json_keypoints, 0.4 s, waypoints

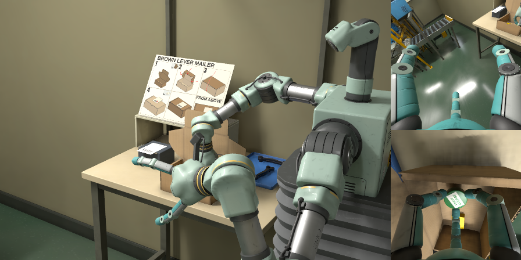R 570 -249 901, -2 -21 -98, 57 80 -18, 41, tips 0 -28 146, 24 14 146, -25 15 146. L 349 443 1232, 85 -36 -38, -33 -93 13, 142, tips 0 82 147, 71 -41 147, -71 -41 147. Base. Camera -164 1285 1703, 43 -84 -33, -89 -46 1
{"right": {"points": [572.7, -224.0, 1018.1, 552.8, -273.3, 906.3, 587.8, -224.7, 895.3], "thumb": [0.0, -28.2, 146.3], "index": [24.0, 13.9, 146.0], "middle": [-25.4, 14.7, 146.1]}, "left": {"points": [247.0, 485.9, 1277.7, 322.1, 367.2, 1242.5, 376.2, 518.5, 1221.1], "thumb": [0.0, 82.0, 146.6], "index": [71.1, -41.0, 146.5], "middle": [-71.1, -41.0, 146.5]}, "base": [0.0, 0.0, 0.000]}

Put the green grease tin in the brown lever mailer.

{"right": {"points": [572.4, -223.6, 994.8, 557.2, -267.0, 881.6, 583.7, -230.0, 873.3], "thumb": [0.0, -18.3, 142.7], "index": [11.7, 6.5, 141.0], "middle": [-12.2, 7.2, 141.5]}, "left": {"points": [246.3, 486.3, 1277.4, 321.5, 367.6, 1242.3, 375.6, 518.9, 1221.1]}}
